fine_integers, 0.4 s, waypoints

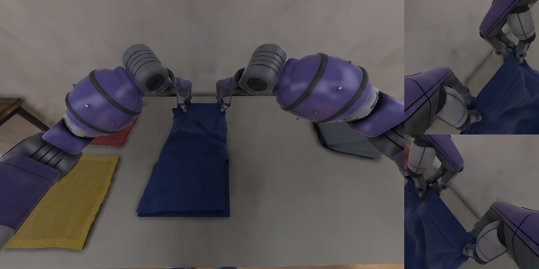R 562 -72 941, 8 0 -100, 92 37 8, 0, tips 17 39 124, 22 54 127, 3 48 126, -13 47 122. L 561 61 941, 8 -1 -100, -92 38 -8, 0, tips 18 -37 124, 22 -54 127, 4 -50 127, -13 -47 121. Base. Head 0 52. Camera 179 0 1263, 62 0 -79, 0 -100 0
56158,-7184,94082,17207,25460,733,0,1721,3902,12371,2183,5374,12667,329,4790,12600,-1293,4656,12196,56139,6064,94097,-17165,25511,-775,0,1793,-3710,12434,2235,-5387,12672,400,-4969,12657,-1260,-4679,12142,0,0,0,14,9012

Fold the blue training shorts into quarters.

55864,-7222,94265,17177,25441,743,0,2104,7713,10242,1807,2385,11143,588,3464,11778,-1292,4648,12194,55843,6103,94248,-17153,25504,-753,0,2125,-7829,10118,1787,-2327,11100,545,-3465,11818,-1255,-4703,12113,-8199,0,-19,14,9010
